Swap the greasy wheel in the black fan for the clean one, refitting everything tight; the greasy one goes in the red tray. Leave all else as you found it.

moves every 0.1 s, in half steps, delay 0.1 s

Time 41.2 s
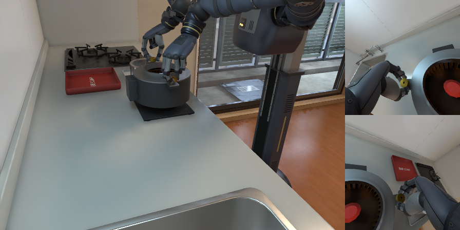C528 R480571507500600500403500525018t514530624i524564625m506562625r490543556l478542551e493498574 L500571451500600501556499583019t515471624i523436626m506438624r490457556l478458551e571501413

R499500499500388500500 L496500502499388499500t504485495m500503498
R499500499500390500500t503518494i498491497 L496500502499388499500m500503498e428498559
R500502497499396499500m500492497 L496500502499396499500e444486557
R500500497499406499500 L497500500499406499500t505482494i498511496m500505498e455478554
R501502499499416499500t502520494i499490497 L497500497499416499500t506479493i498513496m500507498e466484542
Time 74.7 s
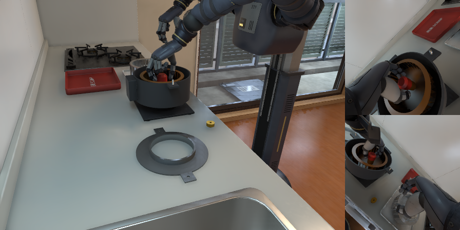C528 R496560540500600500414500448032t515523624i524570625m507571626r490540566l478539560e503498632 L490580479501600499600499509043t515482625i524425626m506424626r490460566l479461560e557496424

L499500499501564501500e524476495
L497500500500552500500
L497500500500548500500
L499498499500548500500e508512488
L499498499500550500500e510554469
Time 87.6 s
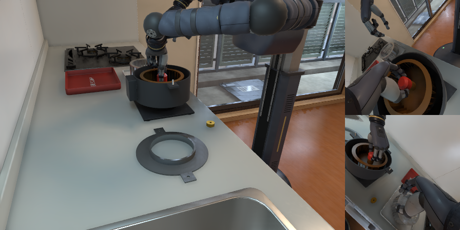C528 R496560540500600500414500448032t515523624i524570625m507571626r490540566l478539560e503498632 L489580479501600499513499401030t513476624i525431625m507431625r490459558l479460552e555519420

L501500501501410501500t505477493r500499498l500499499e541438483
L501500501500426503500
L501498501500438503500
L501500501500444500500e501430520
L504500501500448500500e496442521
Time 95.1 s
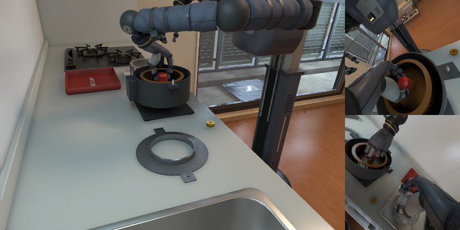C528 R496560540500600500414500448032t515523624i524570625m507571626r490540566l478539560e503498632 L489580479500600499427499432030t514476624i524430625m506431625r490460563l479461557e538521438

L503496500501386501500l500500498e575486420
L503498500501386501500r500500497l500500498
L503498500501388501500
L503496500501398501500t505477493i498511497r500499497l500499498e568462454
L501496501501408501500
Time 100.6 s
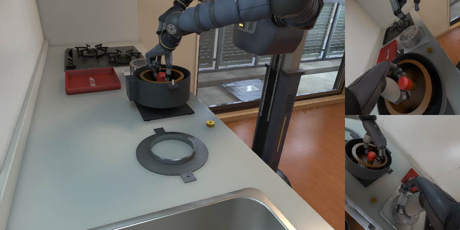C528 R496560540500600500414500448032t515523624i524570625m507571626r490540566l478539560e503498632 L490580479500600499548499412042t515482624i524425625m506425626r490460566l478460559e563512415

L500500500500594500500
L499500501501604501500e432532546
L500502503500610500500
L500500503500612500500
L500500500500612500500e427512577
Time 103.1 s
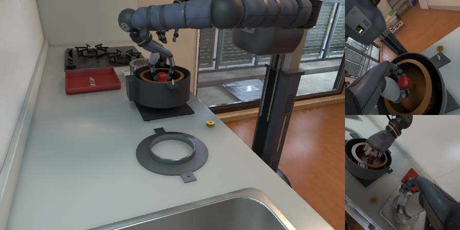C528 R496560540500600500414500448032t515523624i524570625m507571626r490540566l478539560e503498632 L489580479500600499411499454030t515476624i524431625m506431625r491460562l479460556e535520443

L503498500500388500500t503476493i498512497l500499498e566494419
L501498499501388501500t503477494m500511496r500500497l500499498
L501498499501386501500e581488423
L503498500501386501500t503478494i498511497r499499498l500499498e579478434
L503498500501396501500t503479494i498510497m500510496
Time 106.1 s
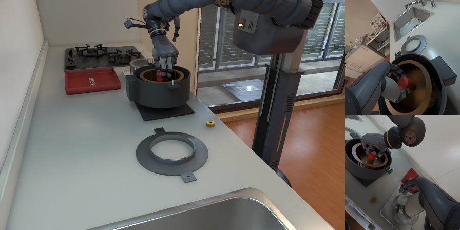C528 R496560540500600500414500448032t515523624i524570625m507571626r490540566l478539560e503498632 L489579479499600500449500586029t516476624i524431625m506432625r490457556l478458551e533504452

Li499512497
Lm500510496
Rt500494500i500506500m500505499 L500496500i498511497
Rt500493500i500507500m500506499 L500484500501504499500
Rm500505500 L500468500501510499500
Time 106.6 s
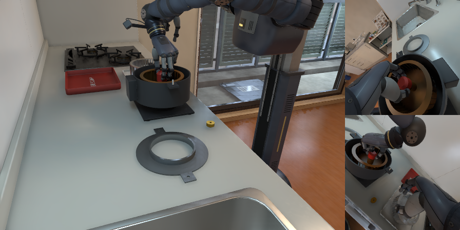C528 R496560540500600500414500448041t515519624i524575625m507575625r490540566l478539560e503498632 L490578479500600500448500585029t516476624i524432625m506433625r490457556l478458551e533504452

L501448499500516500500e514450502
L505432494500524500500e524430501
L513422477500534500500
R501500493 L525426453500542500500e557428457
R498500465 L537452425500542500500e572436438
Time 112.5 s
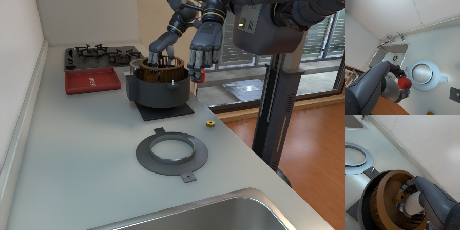C528 R490574479500600500413500451022t515528624i524566626m506565625r490541557l478541551e494504567 L516558424500600500537500593029t515476624i524432625m506432625r490457556l478458551e595499407

R499442501
R499424504
R481426518500502500500
R452450540500506500500
R425478559500508500500e490492560
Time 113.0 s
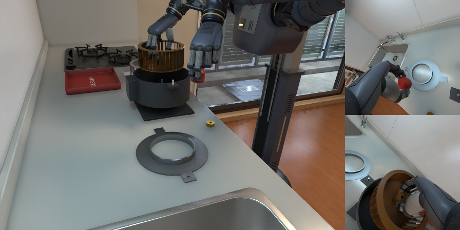C528 R488559480500600500413500452022t515528624i524566626m506565625r490543556l478541551e495496571 L517558424500600500537500593029t515476624i524432625m506432625r490457556l478458551e595499407

R416494566500510500500e489500564
R414502568500510500500e488510563
R416504566500510500500e490512560
R416502566500508500500e493512557
R416502566500508500500e494514553
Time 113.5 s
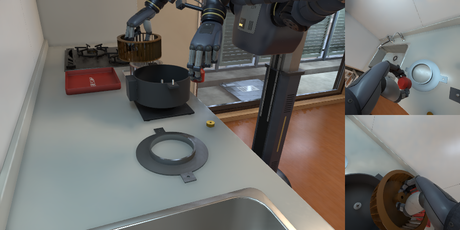C528 R464558498500600500408500460022t515528624i524566626m506565625r490543556l478541551e492498590 L516558424500600500537500593029t515476624i524432625m506432625r490457556l478458551e595499407

R416502566500510500500e496514548
R416504566500510500500e498514542
R416502566499510501500 L501500501
R416502566500510503500
R416500566501510501500
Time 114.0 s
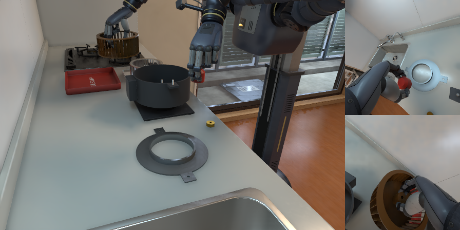C528 R444559514500600500406500467022t515528624i524566626m506565625r490543556l478541551e491501600 L516558424500600500537500593029t515476624i524432625m506432625r490457556l478458551e595499407

R418502566500510500500
R417504565500510500500
R417508565499510501500
R424524560499508501500
R432546554501508501500
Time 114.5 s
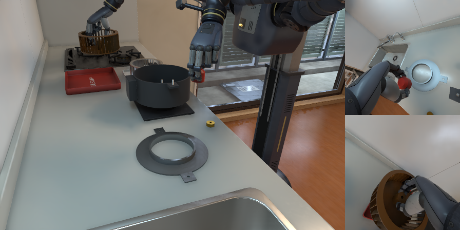C528 R419562534500600500403500477022t515528624i524566626m506565625r490543556l478541551e490508605 L516558424500600500537500593029t515476624i524432625m506432625r490457556l478458551e595499407

R450570541501506501500
R471586522
R489586509
R500570500
R501552499
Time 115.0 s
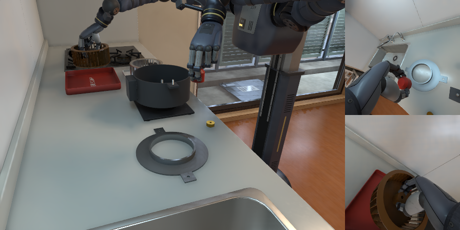C528 R409582541500600500402500480022t515528624i524566626m506565625r490543556l478541551e489519603 L516558424500600500537500593029t515476624i524432625m506432625r490457556l478458551e595499407

R501540499
R503526500
R503510500 Lt502477493m501509497
hold
hold
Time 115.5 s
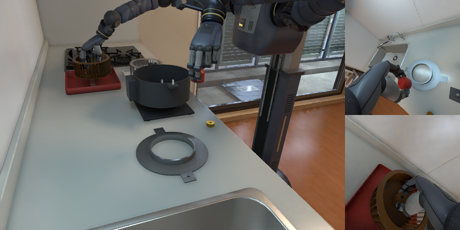C528 R409591541500600500402500480022t515528624i524566626m506565625r490543556l478541551e488523603 L516558424500600500537500593029t515476624i524431625m506432625r490457556l478458551e595499407

hold
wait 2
R503494500
hold
Ri498487496
hold
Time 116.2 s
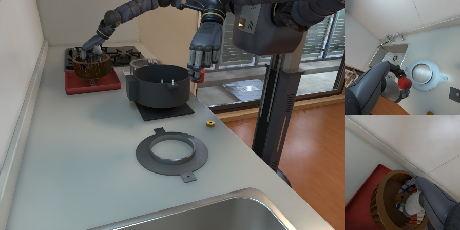C528 R410590541500600500402500480022t515528624i524566625m506565625r490543556l478541551e488522603 L516558424500600500537500593029t515476624i524431625m507432625r490457556l478458551e595499407

hold
R506514500
R511532500e499510499
R508542500e498510496
R503536500e498512490
R501528499e500516494
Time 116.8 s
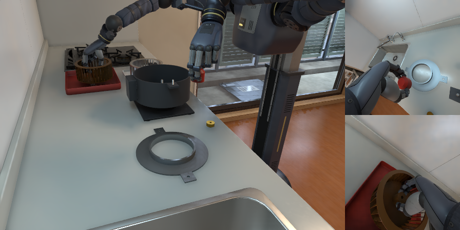C528 R411598541500600500402500480022t515528624i524566625m506565625r490543556l478541551e488525602 L516559425500600500537500593029t515476624i524431625m507432625r490457556l478458551e595499407

R501516499
R503508500
hold
hold
hold
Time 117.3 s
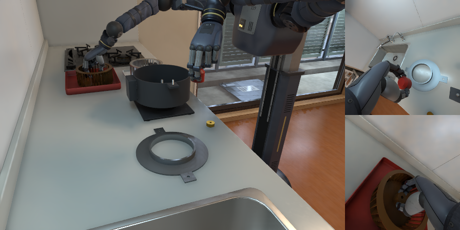C528 R411601541500600500402500480022t515528624i524566625m506565625r490543556l478541551e488527601 L516558424500600500537500593029t515476624i524431625m507432625r490457556l478458551e595499407

R501500501t502517495i498490497m500493497
R500500500500502500500t501506499i499497499m500498499 Lt503478494m499510497
R501498501t500499500i500501500m500501500
R501496501t500498500i500502500m500502500
R500480500t500497500i500503500m500503500
R500462500t500496500i500504500m500504500
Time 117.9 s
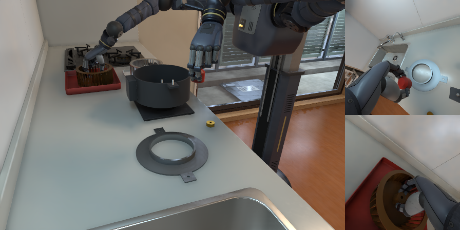C528 R411600541500600500402500481028t515525625i524569626m506567625r490543556l478541551e488526601 L516558424500600500537500593029t516476624i524431625m506432625r490457556l478458551e595499407

R501448501t500491500i500509500m500510500r500498504l500499502
R506444503r500499503l500498505
R524440509500496500500r500498507l500499504
R550444517500492500500r500500504
R577464529500488500500r500500504l501500502
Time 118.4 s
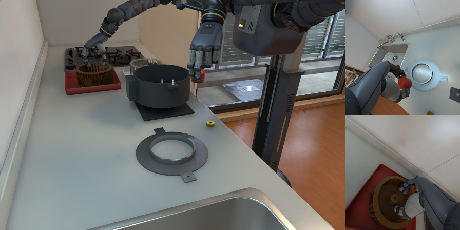C528 R416585542499600500402499478046t515516624i524577626m506577626r490541562l478540556e490518609 L516558424500600500537500593029t516476624i524431625m506432625r490457556l478458551e595499407

R597490537500486497500r500500502
R604504538500484497500r500500502l500500502
R606506537500484497500l500500502 Lt501478494
R604504535500484500500r500499501e539492578
R606504537500482500500r500499501
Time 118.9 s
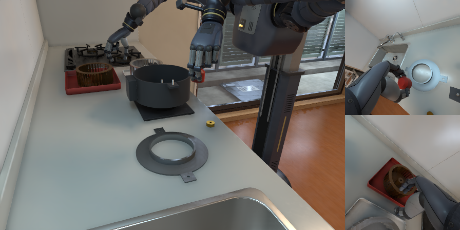C528 R440584551500600500406500466046t515516624i524578626m506577626r490541565l478540558e497515628 L516558424500600500537500593029t516476624i524431625m506432625r490457556l478458551e595499407

R606504537500482497500r500499501
R604506535500484497500l501499501
R591504531501486499500
R573504525501488499500
R541504514
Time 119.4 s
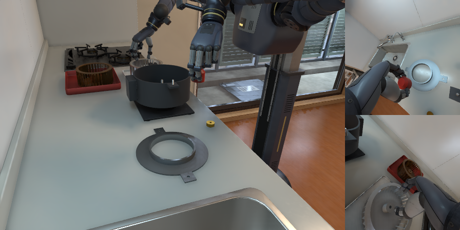C528 R466585560499600500412499453046t515516624i524578626m506577626r490540566l479539560e509516646 L517558425500600500537500593029t516476624i524431625m506432625r490457556l478458551e595499407

R514502505 Lt500478493
hold
hold
hold
hold
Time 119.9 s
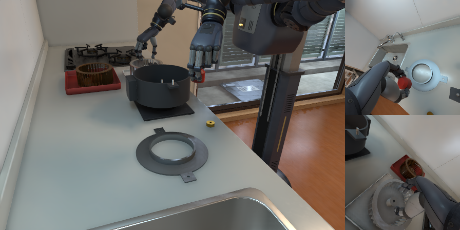C528 R469585561500600500413500451046t515516624i524578626m506577626r490540566l479539560e511517649 L516558424500600500537500593029t515476624i524431625m506432626r490457556l478458551e595499407

R500500500
R499502501
hold
hold
hold
R497526500t500503500i500498500m500498500
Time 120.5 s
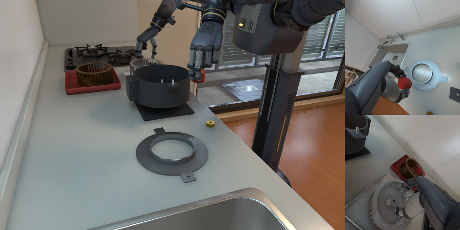C528 R469585561500600500413500451046t515516624i524578626m506577626r490540566l479539560e511517649 L517558424500600500537500593029t514476624i524431625m506432626r490457556l478458551e595499407

R494552500t501510499i499495500m500495499r500501498l500501498
R496564502t500504500i500498500m500498500r500501500l500501500e488518489
R497556500t501511498i500494499m500494499r500500498l500500499e488512489
R500544500t500497500i501500500m500501500r500500501l500500501
R501532501i500501500m500501500
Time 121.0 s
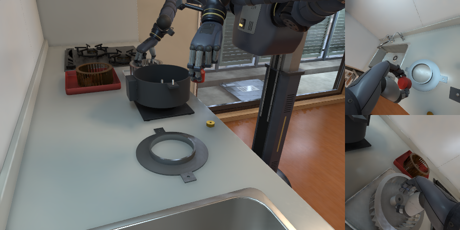C528 R468598561500600500413500451032t515525624i524572625m506572625r490540565l479539559e509521647 L516558424500600500537500593029t514476624i524431625m506432626r490457556l478458551e595499407

R501518501t500494501l500500501
hold
Rt500499500
hold
Rt500505500i500496500m500496500
Ri500495500
Rt500505500i500495500m500495500
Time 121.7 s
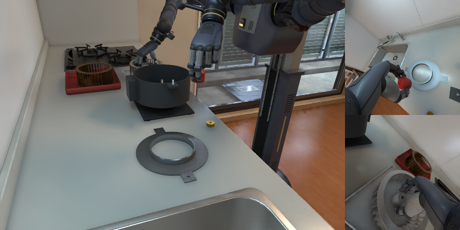C528 R468601561500600500413500451035t515521624i524572625m506572625r490541566l479539560e508522646 L517558424500600500537500593029t514476624i524431625m506432626r490457556l478458551e595499407

Rt500504500i500495500m500495500
Rt500504500i500495500m500495500
Rt500504500i500495500m500495500
Rt500503499i500498499m500499499
Rt501512497i499494498m500495498r500500498l500500498
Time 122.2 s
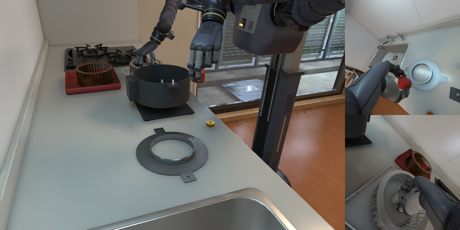C528 R468601561500600500413500451026t515526624i524567625m506567625r490541566l479539560e508522646 L517558424500600500537500593029t514476624i524431625m506432626r490457556l478458551e595499407

Rt501520494i498491497m500492496r500500497
Rt502522493i498489497m499490496l501500497
R501498499i499488497m499489496r500500497
R500488500r500500497l501501498
R499476499r500500497l501500498
R499462499t502521493m500491497r500500497l500500498
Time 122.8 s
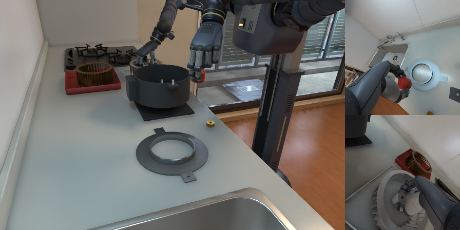C528 R468601561500600500413500451023t515528624i524566625m506565625r490541562l479540556e508522646 L516558424500600500537500593029t514476624i524431625m506432626r490457556l478458551e595499407

R501450496
R505432489r500501497l500500498 Lt502478494
R506420479
R510414460i497488496l500501498
R514414444r499501499e476456467
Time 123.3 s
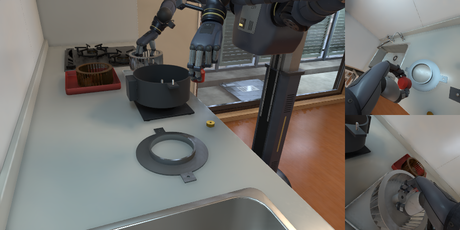C528 R469587559500600500413500452022t515528624i525566626m506565625r491541558l479540553e509517647 L516558425500600500537500593029t515476624i524431625m506432626r490457556l478458551e595499407

R518416434e470450453
R519420430e469452446
R520426426r500501499l500501499e468454437
R520432423e470454430
R523448414e469458419
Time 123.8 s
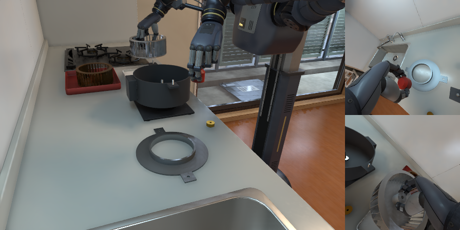C528 R473566542500600500413500451023t515528624i523566625m506565625r490542557l478541552e502506634 L516558424500600500537500593029t515476624i524431625m506432626r490457556l478458551e595498407

R526466406e469464408
R527486399e470474398
R527496399e474484396
R527502399e480490393
R528500400e487492394
